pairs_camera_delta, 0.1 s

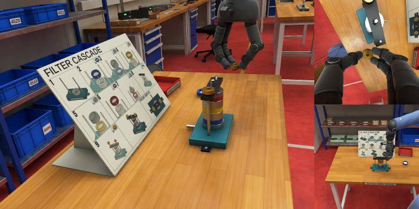R 223 -122 758, 9 91 41, -72 -23 66, 21, tips 0 -22 176, 15 22 178, -15 21 178. Base. Camera 1254, -9 -91 -41

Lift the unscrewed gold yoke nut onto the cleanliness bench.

position x=+31 y=+8 z=+1 rotation rx=+2.4 ry=+19.7 rz=+8.3 grip=-15 thumb thumb_x=+0 thumb_y=+6 thumb_z=-2 index index_x=+0 index_y=-7 index_z=-2 middle middle_x=+0 middle_y=-6 middle_z=-2 | base forward=+0 left=+0 turn_left=+0.0
